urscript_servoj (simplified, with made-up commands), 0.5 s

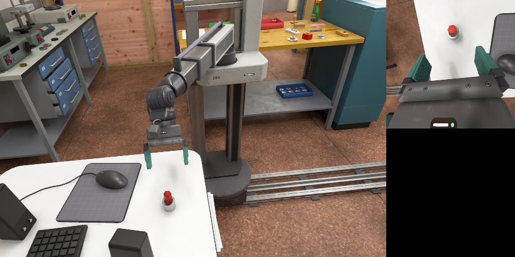R joints 27 120 99 17 -60 -32, 704 -281 111, 56 0 -83, 1 -100 0, 94. Torso joints 688. Camera 1251 -235 602, -82 5 -57, 10 99 -6
servoj([0.4724, 0.120, 0.099, 0.3030, -1.0488, -0.5619])
rq_move(0)
set_torso([0.688])

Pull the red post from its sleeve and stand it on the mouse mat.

servoj([0.4742, 0.119, 0.098, 0.3135, -1.0356, -0.5691])
set_torso([0.639])
